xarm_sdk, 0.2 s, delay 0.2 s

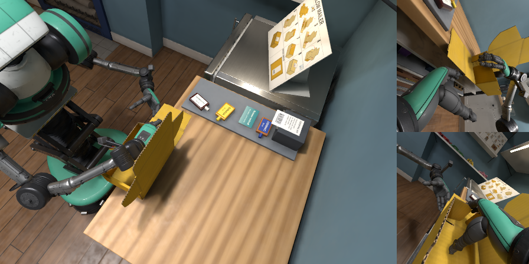R 500 89 884, -1 33 -94, -3 94 33, 96, tips 15 -12 123, 21 107 124, 4 106 126, -13 107 122, -28 105 102. L 397 176 844, 5 -99 9, -94 -2 33, 96, tips 15 12 123, 21 -106 124, 4 -106 125, -13 -107 122, -28 -104 102. Base. Camera 815 -237 1724, -17 45 -87, 88 46 6
right.set_servo_cartesian([500.4, 88.7, 883.9, 160.5, 0.2, -178.5])
right.set_gripper_position(850)
right.move_thumb(15.0, -12.2, 122.9)
right.move_index(21.0, 106.9, 123.7)
right.move_middle(3.9, 106.1, 125.5)
right.move_ring(-12.7, 106.8, 121.7)
right.move_little(-27.6, 104.9, 101.8)
left.set_servo_cartesian([396.8, 175.9, 843.5, 75.2, -70.1, 16.8])
left.set_gripper_position(850)
left.move_thumb(14.6, 11.8, 123.0)
left.move_index(21.3, -105.9, 124.2)
left.move_middle(3.6, -106.1, 125.4)
left.move_ring(-12.6, -106.7, 122.0)
left.move_little(-27.8, -104.4, 102.2)
base.move(0.0, 0.0, 0.0)

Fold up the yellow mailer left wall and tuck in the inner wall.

right.set_servo_cartesian([500.6, 83.1, 876.9, 160.3, -0.3, -178.6])
right.set_gripper_position(809)
right.move_thumb(15.0, -2.0, 126.0)
right.move_index(20.6, 101.4, 125.3)
right.move_middle(3.9, 104.1, 125.5)
right.move_ring(-12.7, 100.8, 121.7)
right.move_little(-28.6, 104.8, 101.9)
left.set_servo_cartesian([397.4, 175.8, 843.5, 75.3, -70.1, 16.7])
left.move_thumb(14.6, 11.9, 123.0)
left.move_index(21.3, -106.0, 124.2)
left.move_middle(3.7, -106.3, 125.4)
left.move_ring(-12.5, -106.7, 122.0)
left.move_little(-28.6, -104.4, 102.4)
base.move(0.0, -0.1, 0.0)
